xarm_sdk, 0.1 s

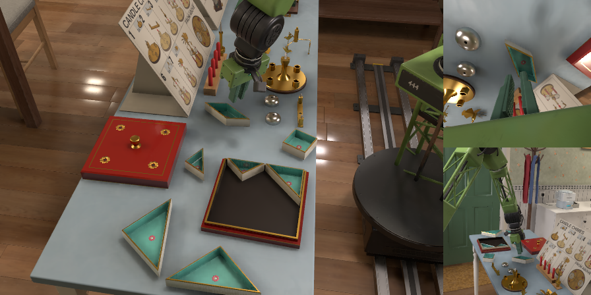R 713 -219 863, 5 -24 -97, 100 9 3, 14. Base. Camera 1245 540 1574, -39 -61 -69, -84 55 -1
arm.set_servo_cartesian([713.4, -218.7, 862.9, 178.2, 13.9, 94.6])
arm.set_gripper_position(114)
base.move(0.0, 0.0, 0.0)

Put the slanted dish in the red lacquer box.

arm.set_servo_cartesian([712.9, -234.7, 853.2, 179.8, 15.8, 96.9])
base.move(0.0, 0.1, 0.0)
